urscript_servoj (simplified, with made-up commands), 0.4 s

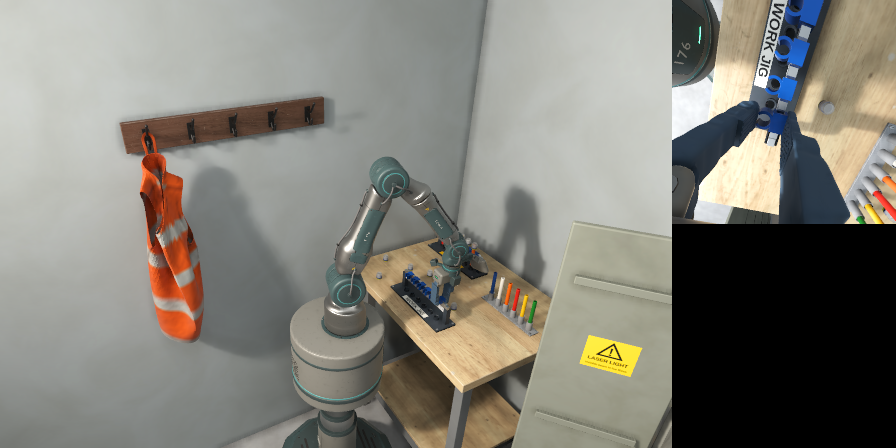R joints 6 14 130 8 38 68, 415 -18 98, -2 9 -100, 99 17 0, 32. Torso joints 192. Base. Camera -385 -1270 1218, 25 84 -49, 96 -29 0
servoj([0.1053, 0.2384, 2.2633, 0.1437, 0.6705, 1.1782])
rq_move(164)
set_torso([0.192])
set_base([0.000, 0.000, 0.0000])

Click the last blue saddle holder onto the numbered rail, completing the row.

servoj([0.1048, 0.2817, 2.2765, 0.1546, 0.6145, 1.1653])
rq_move(252)
